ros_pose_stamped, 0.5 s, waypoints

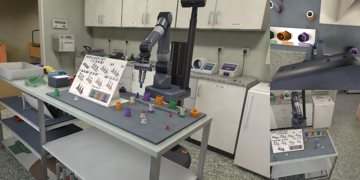R 417 72 138, 19 7 -98, 36 -93 0, 12. Base. Camera 1471 933 421, -73 -63 -25, -66 74 6
pose: {position: {x: 0.4172, y: 0.0724, z: 0.1380}, orientation: {x: -0.978, y: -0.181, z: -0.098, w: 0.016}}
gripper: {position: 0.0120}
base: {forward: 0.0000, left: 0.0000, turn_left: 0.000}

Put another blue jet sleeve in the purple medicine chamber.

pose: {position: {x: 0.4339, y: 0.1401, z: 0.1295}, orientation: {x: -0.980, y: -0.173, z: -0.099, w: 0.017}}
gripper: {position: 0.0069}
